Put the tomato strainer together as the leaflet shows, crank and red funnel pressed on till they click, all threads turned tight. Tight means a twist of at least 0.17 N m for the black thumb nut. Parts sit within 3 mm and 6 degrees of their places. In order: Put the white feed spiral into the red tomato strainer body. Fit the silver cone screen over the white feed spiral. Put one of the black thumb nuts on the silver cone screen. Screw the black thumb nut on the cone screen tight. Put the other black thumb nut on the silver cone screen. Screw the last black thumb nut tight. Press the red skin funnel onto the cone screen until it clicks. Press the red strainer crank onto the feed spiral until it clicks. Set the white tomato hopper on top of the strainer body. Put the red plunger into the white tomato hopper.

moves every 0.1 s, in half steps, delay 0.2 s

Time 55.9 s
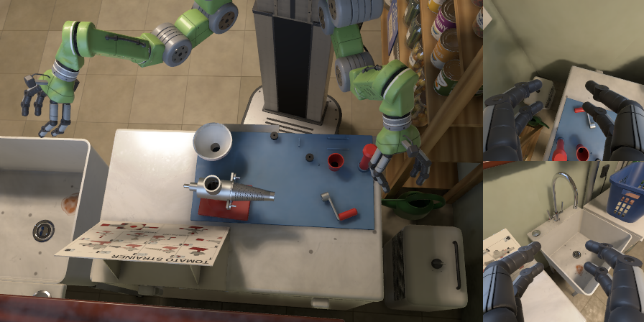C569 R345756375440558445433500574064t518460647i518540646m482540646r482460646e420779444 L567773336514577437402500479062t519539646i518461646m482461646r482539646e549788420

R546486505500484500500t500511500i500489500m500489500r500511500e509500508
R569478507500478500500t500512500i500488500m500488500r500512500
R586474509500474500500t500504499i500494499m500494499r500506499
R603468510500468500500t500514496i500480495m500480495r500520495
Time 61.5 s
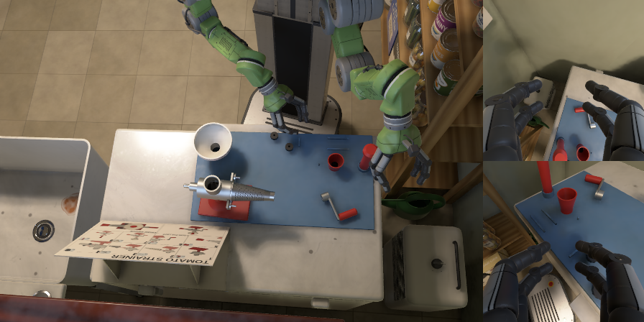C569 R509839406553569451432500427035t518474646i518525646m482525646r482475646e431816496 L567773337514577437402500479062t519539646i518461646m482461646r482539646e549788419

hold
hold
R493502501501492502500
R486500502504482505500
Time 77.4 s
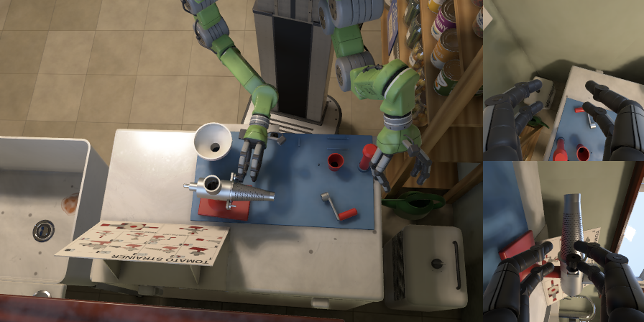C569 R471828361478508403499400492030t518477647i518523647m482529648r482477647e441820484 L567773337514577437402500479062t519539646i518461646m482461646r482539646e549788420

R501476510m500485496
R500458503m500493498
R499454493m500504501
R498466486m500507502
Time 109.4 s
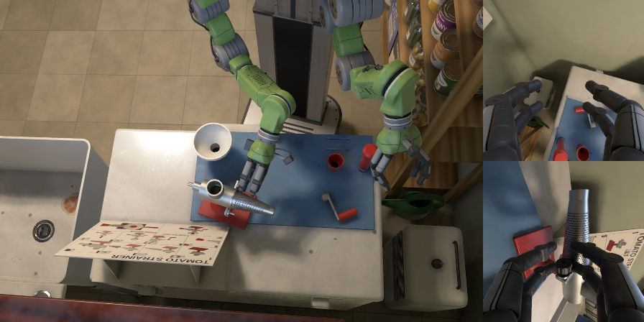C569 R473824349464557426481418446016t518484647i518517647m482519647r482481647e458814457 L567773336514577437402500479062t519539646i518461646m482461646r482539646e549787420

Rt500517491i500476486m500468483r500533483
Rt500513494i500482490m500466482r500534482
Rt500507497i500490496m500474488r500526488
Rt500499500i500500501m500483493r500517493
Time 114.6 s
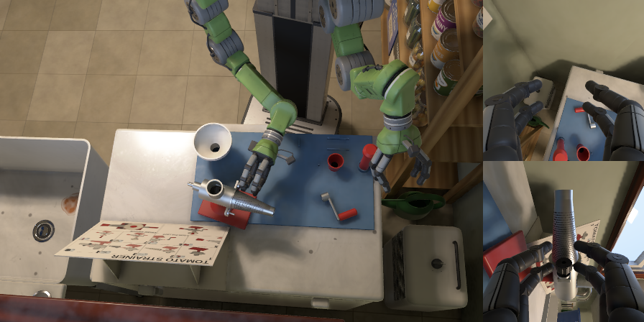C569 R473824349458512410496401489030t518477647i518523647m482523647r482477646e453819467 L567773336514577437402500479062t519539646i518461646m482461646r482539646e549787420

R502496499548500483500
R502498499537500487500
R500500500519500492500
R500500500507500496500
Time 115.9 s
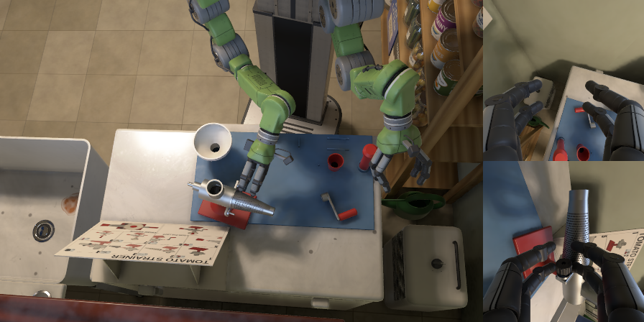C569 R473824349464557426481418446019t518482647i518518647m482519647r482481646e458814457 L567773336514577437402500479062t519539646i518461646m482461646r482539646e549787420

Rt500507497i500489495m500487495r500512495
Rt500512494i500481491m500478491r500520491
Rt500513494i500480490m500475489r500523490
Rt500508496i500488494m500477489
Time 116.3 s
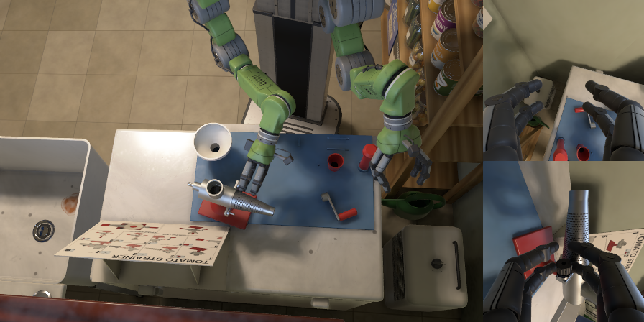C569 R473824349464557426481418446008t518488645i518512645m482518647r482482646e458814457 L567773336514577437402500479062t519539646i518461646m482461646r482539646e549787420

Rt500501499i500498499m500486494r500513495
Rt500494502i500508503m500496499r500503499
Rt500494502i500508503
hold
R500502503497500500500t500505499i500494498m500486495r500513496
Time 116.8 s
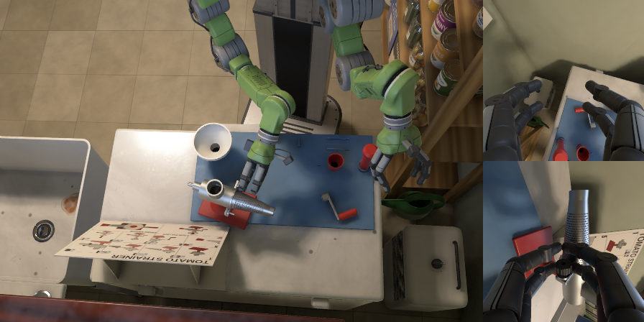C569 R473824348464557426481418446002t518489644i518507643m482517646r482482646e458814457 L567773336514577437402500479062t519539646i518461646m482461646r482539646e549787420

R500504503487500503500t500514494i500481491m500475489r500524490
R500504503478500508500t500519490i500474485m500467482r500532483
R500504503472500510500t500512494i500482490m500470485r500528486
R500504503469500510500t500505497i500492496m500478490r500520492
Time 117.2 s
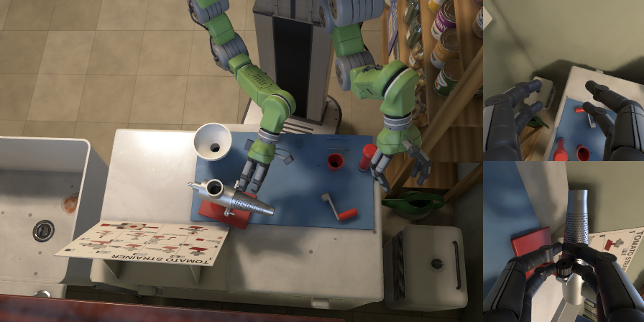C569 R473824349463552423482415451000t518493643i518504642m482517646r482484645e458814459 L567773336514577437402500479062t519539646i518461646m482461646r482539646e549787420

R501504504469500510500t500498500i500502500m500487495r500510497
R500504503468500511500t500492502i500510503m500495498r500502500
R500504503468500511500i500509503
R500504503469500510500t500498501i500503501m500490496r500507499
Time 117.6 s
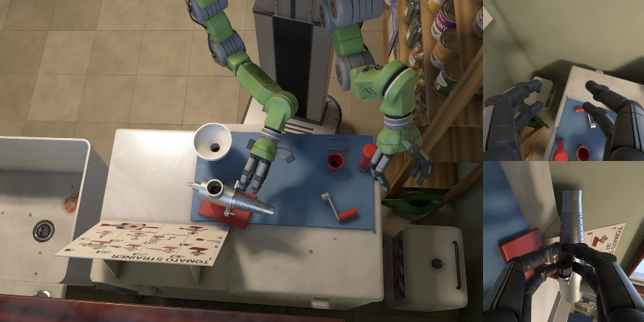C569 R473824349460533415488406469000t518491643i518505642m482519647r482484645e455817464 L567773336514577437402500479062t519539646i518461646m482461646r482539646e549787420

R500506503471500512500t500510496i500487494m500477490r500520492
R500506503471500512500t500521489i500472484m500464480r500534482
R500506503471500512500t500522488i500471481m500459475r500539477
R500506503471500512500t500514492i500480488m500464479r500533482
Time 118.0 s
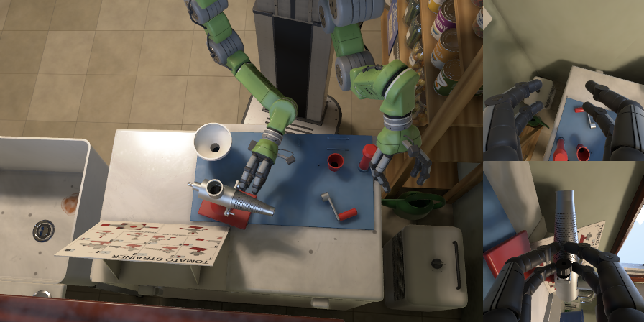C569 R473824349458511410496401490000t518492643i518505641m482518647r482483645e453819467 L567773336514577437402500479062t519539646i518461646m482461646r482539646e549787420

R500506503471500512500t500507496i500489494m500472486r500524489
R500504503472500510500t500500499i500499499m500482492r500515495
R501502504481500506500t500494502i500508504m500491497r500504500
Rt500492503i500511505m500494498r500501501
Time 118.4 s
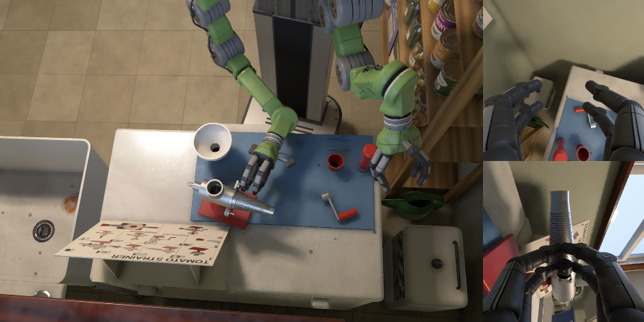C569 R473825349458489410504401511000t518492642i518503641m482518647r482485644e454821466 L567773336514577437402500479062t519539646i518461646m482461646r482539646e549787420

R501500502498500501500
Rt500506497i500492496m500481492r500515494
Rt500519491i500475486m500468483r500530486
Rt500524486i500468478m500460474r500538477
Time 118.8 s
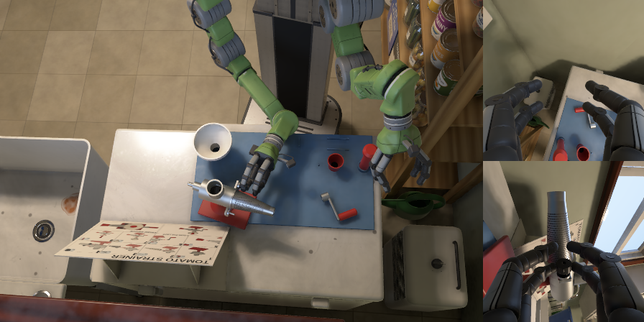C569 R473824349459483411506401516012t518485645i518513645m482518647r482483646e454821466 L567773336514577437402500479062t519539646i518461646m482461646r482539646e549787420

Rt500515491i500479486m500463478r500535480
Rt500511493i500483489m500466481r500531483
Rt500501499i500496498m500478490r500520492
Rt500487504i500515505m500497498r500502500
Rt500481505i500524507m500506500r500493502
Rm500507500r500492502
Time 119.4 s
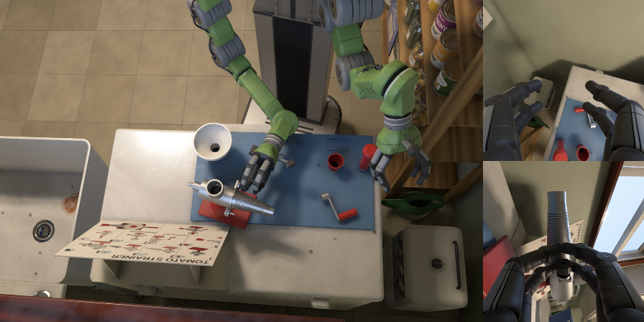C569 R473824349459483411506401516000t518492642i518503640m482517646r482484645e454821466 L567773336514577437402500479062t519539646i518461646m482461646r482539646e549787420

Rt500492501i500512502m500506500r500492501
R498502501502500499500t500499500i500503500m500503500r500496500
R498500501506500498500r500499500
R498498501516500494500t500501500i500499500m500499500r500501500
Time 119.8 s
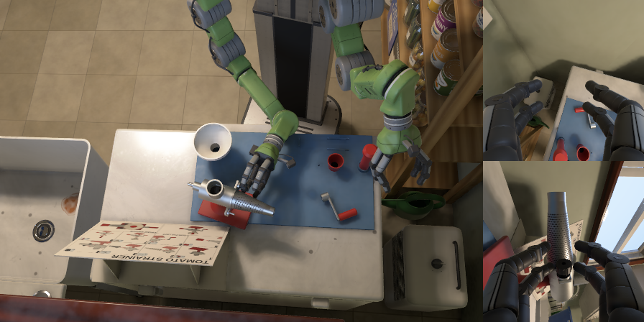C569 R473824349459483411506401516035t518474646i518525647m482523646r482477647e454821466 L568773336514577437402500479062t519539646i518461646m482461646r482539646e549787420

R498496501531500490500t500501500
R498494501544500484500
R498494501551500480500t500501500i500499500
R500494500556500479500
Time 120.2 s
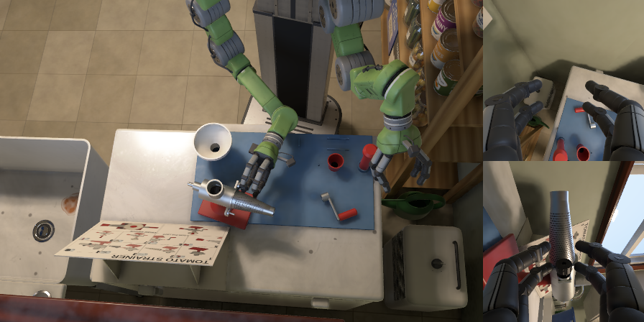C569 R473824349458495409501400504034t518475646i518525647m482524646r482476647e453820467 L567773336514577437402500479062t519539646i518461646m482461646r482539646e549787420

R500494500557500481500t500501500i500499500
R502494499553500482500
R500496497544500484500
R500498497531500487500
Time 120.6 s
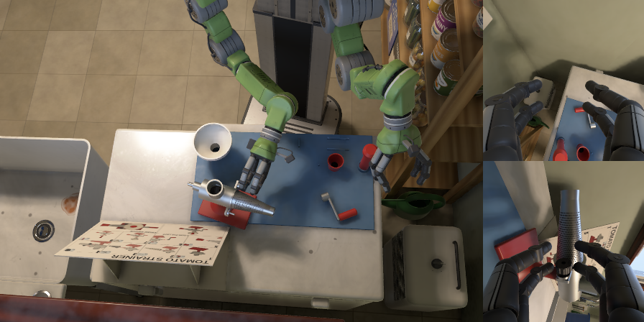C569 R473824349460535415488406467032t518476646i518524647m482523646r482476647e455817464 L567773336514577437402500479062t519539646i518461646m482461646r482539646e549787420

R500500500516500494500
R500500503506500498500
R500502503
hold
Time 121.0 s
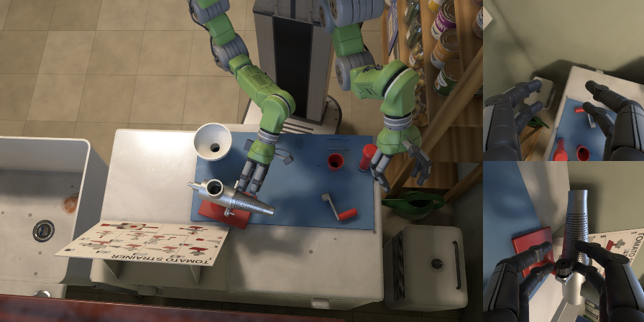C569 R473824349464557426481418446031t518476646i518524647m482523646r482476647e458814458 L567773336514577437402500479062t519539646i518461646m482461646r482539646e549787420

Rt500503500i500496500m500496500r500505500
R500502500t500509500i500495500
Rt500509500i500495500m500496500r500505500
R500502500t500504500i500495500m500496500r500505500
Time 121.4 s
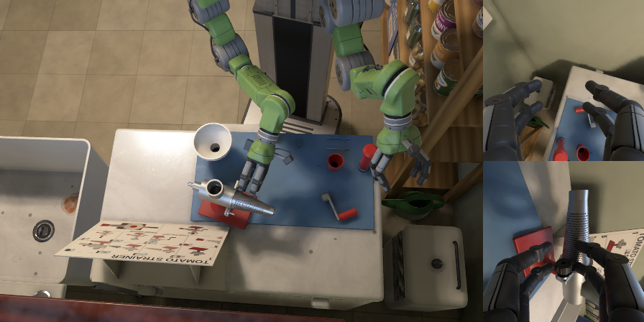C569 R473824349465557426481418446028t518478646i518522647m482521646r482478647e458814457 L567773336514577437402500479062t519539646i518461646m482461646r482539646e549787420

Rt500502500i500495500m500496500r500505500
Ri500496500m500496500r500500499
Rt500504499i500494498m500494498r500508497
Rt500510496i500486494m500484494r500518493
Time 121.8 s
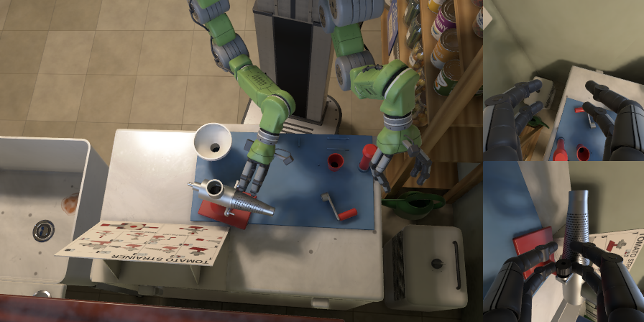C569 R473824349464557426481418446015t518485646i518516647m482518647r482482647e458814457 L567773336514577437402500479062t519539646i518461646m482461646r482539646e549787420

Rt500516493i500478489m500475488r500527488
Rt500512494i500484491m500477489r500525488
Rt500505497i500492496m500481491r500521491
Rt500492504i500510505m500497501r500503501
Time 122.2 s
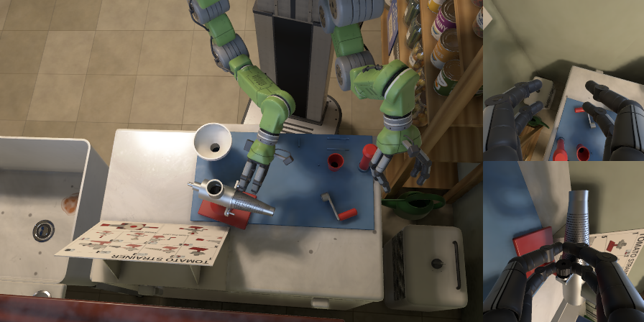C569 R473824348465557426481418446000t518494643i518505642m482517646r482483646e458814457 L567773336514577437402500479062t519539646i518461646m482461646r482539646e549787420

Rm500496501
Rt500493503r500505500
Rm500494499
Rt500499500i500501500r500507498
R500504500496500501500t500501500m500493498r500508498
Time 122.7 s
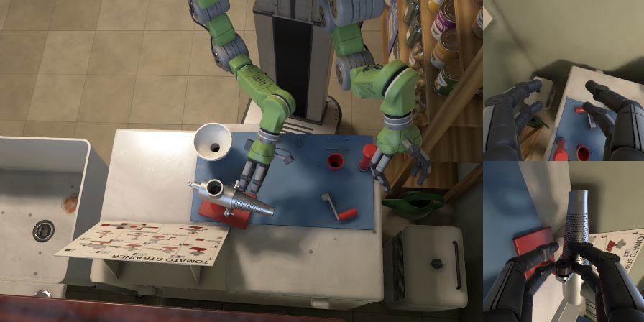C569 R473823349464557426481418446012t518486647i518514647m482517648r482482648e458814457 L568773337514577437402500479062t519539646i518461646m482461646r482539646e549787420

R498506501484500506500t500501500
R498506501475500508500m500492498r500509497
R498506501472500510500m500491497r500509497
R498506501471500512500m500490497r500510497
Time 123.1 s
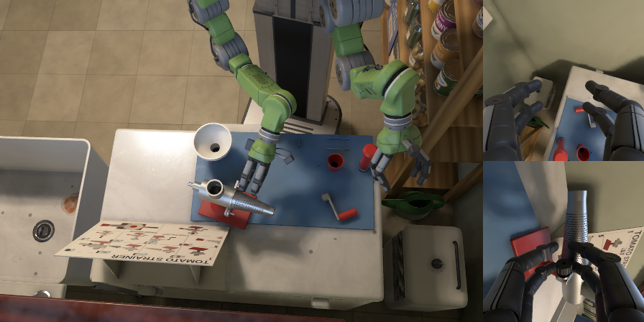C569 R473824349463551422483414452012t518486647i518514647m482518648r482483648e458815459 L568773336514577437402500479062t519539646i518461646m482461646r482539646e549787420

R498506501468500511500m500489496
R498506501468500511500r500511497
R498504501469500510500m500487495
R500504503471500512500m500486494r500512496
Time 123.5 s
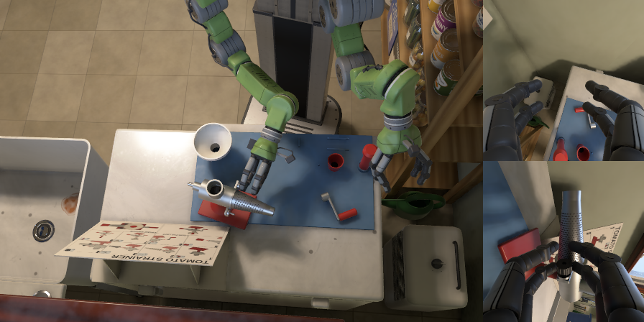C569 R473824349459531414489405471012t518486647i518514647m482519649r482483647e455817464 L568773336514577437402500479062t519539646i518461646m482461646r482539646e549787420

R501504504471500512500m500486494
R501504504469500510500m500486494r500512496
R501504504469500510500m500485493r500512496
R501504504468500511500m500484493r500512496
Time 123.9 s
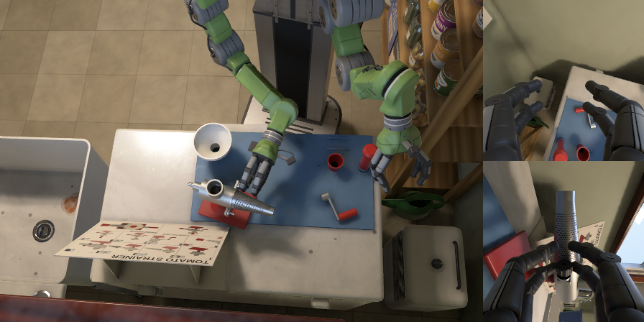C569 R473824348458510410497400491012t518486647i518514647m482518648r482484647e453819467 L567773336514577437402500479062t519539646i518461646m482461646r482539646e549787420

R500506506469500513500m500483492r500513496
R501504504474500509500m500482492
R500502503485500504500m500482492
R500502503m500481491r500514496
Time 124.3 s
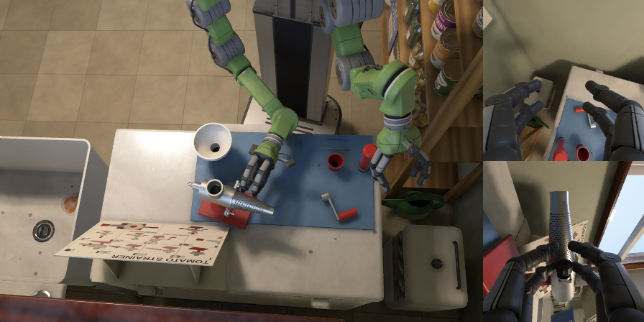C569 R473825348458487410505401512012t518486647i518514647m482518648r482484647e454821466 L567773336514577437402500479062t519539646i518461646m482461646r482539646e549787420

hold
Rm500480491r500515495
Rm500480490
Rt500498500i500501500m500481490r500514495
Rt500492500i500507500m500486491r500508496
Rt500487500i500513500m500493492r500501497
Rt500484500i500517500m500500494r500492498
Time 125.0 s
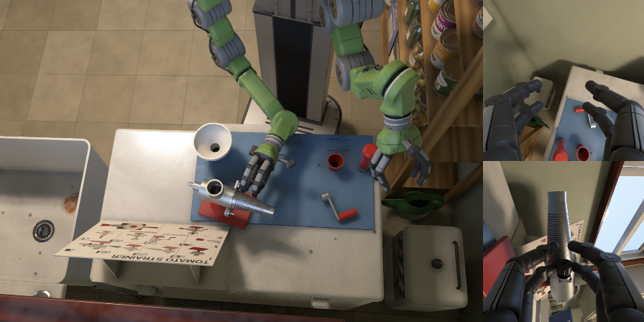C569 R473824349458483411505401516013t518486647i518514647m482518647r482484647e454821465 L567773336514577437402500479062t519539646i518461646m482461646r482539646e549787420

Rt500483500i500518500m500509497r500484499
Rt500483500i500518500m500518500r500476500
Rt500483500i500518500m500526502r500474501
Rm500523504r500482501
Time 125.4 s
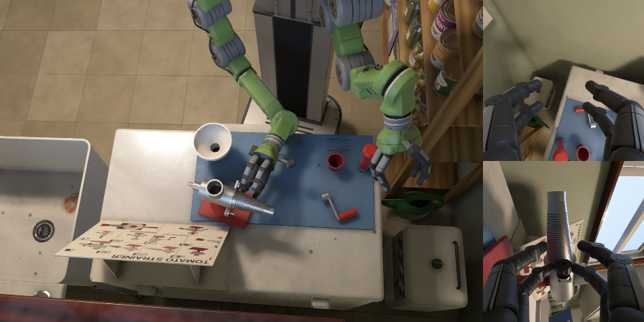C569 R473824349458483411506401516047t518468647i518531647m482520642r482477645e454821466 L567773336514577437402500479062t519539646i518461646m482461646r482539646e549787420

hold
hold
hold
hold
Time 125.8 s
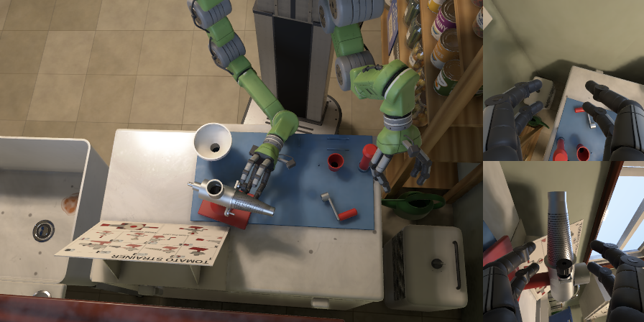C569 R473825349458483411506401516080t518452647i518548647m482547646r482452646e454821465 L567773336514577437402500479062t519539646i518461646m482461646r482539646e549787420

R500502503
R508504519
R518508540
R516500550509500498500
R507486549520500493500
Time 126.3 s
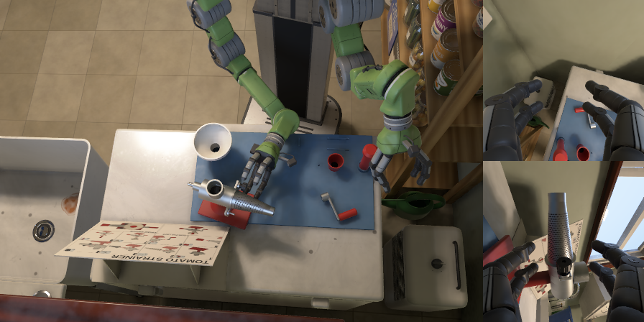C569 R474825351458483411505401516082t518451647i518549647m482548646r482451646e454821466 L567773336514577437402500479062t519539646i518461646m482461646r482539646e549787420

R489466527535500486500
R473450502546498480500
R464440488552498477500
R464444486553496479500
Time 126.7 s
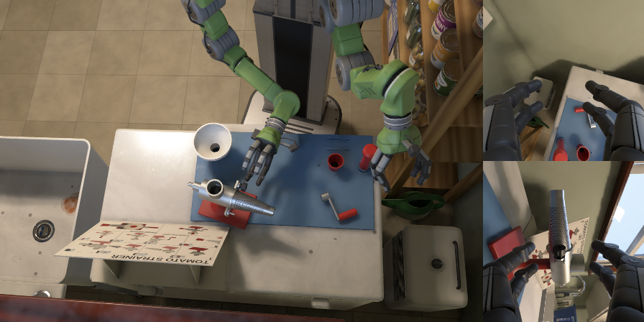C569 R474821359458503409498400498082t518451647i518549647m482548646r482451646e449820472 L567773337514577437402500479062t519539646i518461646m482461646r482539646e549787420

R464452486553496479500
R464458486554496478500
R464466486554498478500
R465472483554496478500
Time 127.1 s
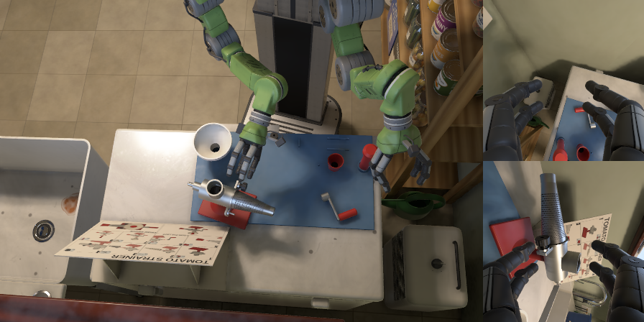C569 R466811356464542417484409461082t518451647i518549647m482549646r482451646e451816469 L567773336514577437402500479062t519539646i518461646m482461646r482539646e549787420

R465480483554496478500
R463486484556496476500
R464494486553498479500
R467498486547498481500
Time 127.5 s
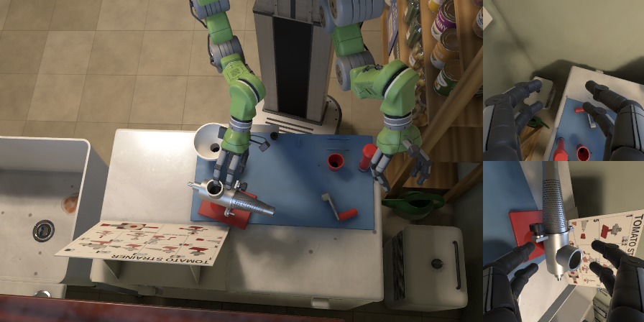C569 R459806353476576439473435429082t518451647i518549647m482549646r482451646e457808452 L567773336514577437402500479062t519539646i518461646m482461646r482539646e549787420

R471502488541498484500
R475502489534498487500
R482504494525498489500
R489504499518498493500
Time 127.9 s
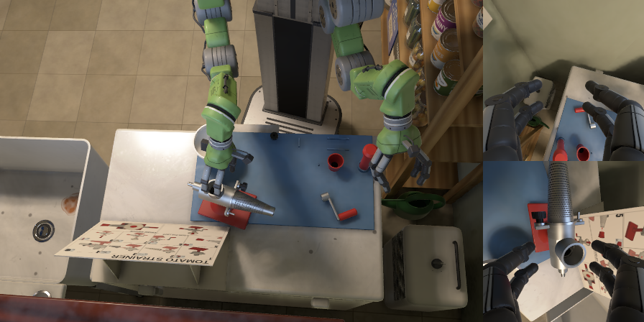C569 R453806350487594467468465412082t518451647i518549647m482549646r482451646e454793435 L567773336514577437402500479062t519539646i518461646m482461646r482539646e549787420

R493502501509500495500
hold
R500502503500500500500
hold
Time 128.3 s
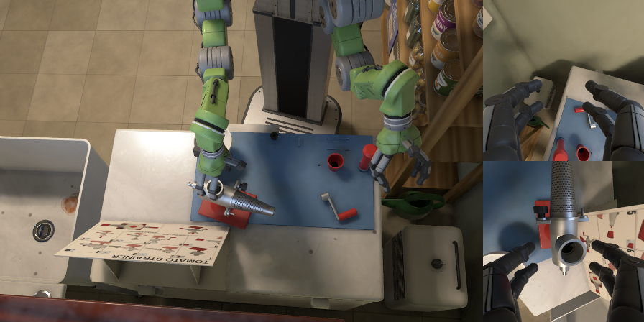C569 R451806349492597477467476409082t518451647i518549647m482549646r482451646e452785430 L567773336514577437402500479062t519539646i518461646m482461646r482539646e549787420

R501502502
hold
R500506500e498496501
R499518498e497498505
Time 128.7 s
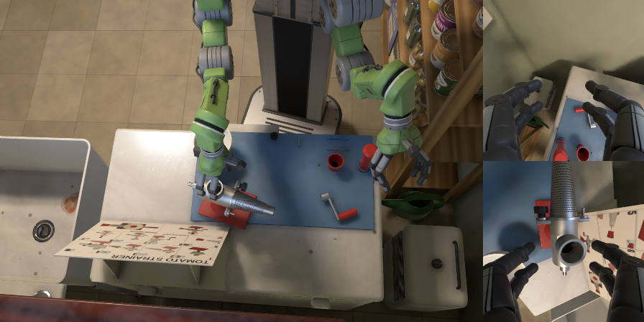C569 R451806349492597477467476409082t518451647i518549647m482549646r482451646e452785430 L567773336514577437402500479062t519539646i518461646m482461646r482539646e549787420

R497530497e498506507
R499538496e500514506
R498538494
R498538494
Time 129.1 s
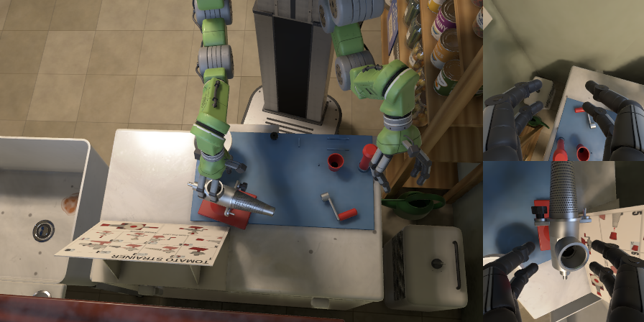C569 R450811349492597478467476409082t518451647i518549647m482549646r482451646e452786431 L567773336514577437402500479062t519539646i518461646m482461646r482539646e549787420

R498538494
R496538493
R496534493
R498530494
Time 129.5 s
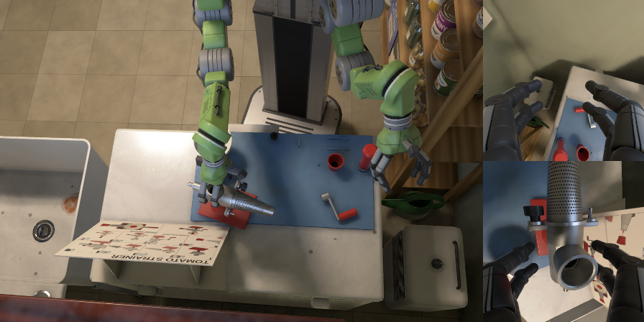C569 R450819347492597478467476409082t518451647i518549647m482549646r482451646e452790431 L567773336514577437402500479062t519539646i518461646m482461646r482539646e549787420

R499524498
R500518500
R500510500
hold
